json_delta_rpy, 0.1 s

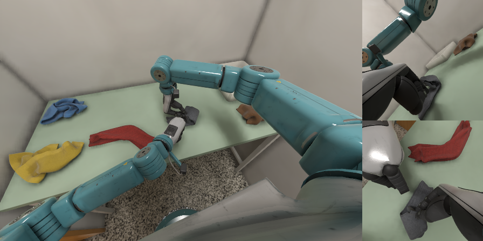R 512 -182 860, -21 -69 -69, 21 66 -72, 0, tips 14 39 125, 21 51 126, 4 50 125. L 434 -144 863, 40 -38 -83, -61 57 -55, 0, tips 21 -44 80, 17 -47 124, 6 -44 75. Base. Head -22 52. Camera 158 -28 1305, 57 -23 -79, -38 -93 0

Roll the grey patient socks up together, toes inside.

{"right": {"position": {"x": 0.4, "y": 2.4, "z": -4.5}, "rotation": {"roll": 2.6, "pitch": -1.0, "yaw": 0.7}, "grip": 0.01}, "left": {"position": {"x": -0.2, "y": 1.6, "z": -0.3}, "rotation": {"roll": 0.4, "pitch": -0.4, "yaw": 0.4}}}
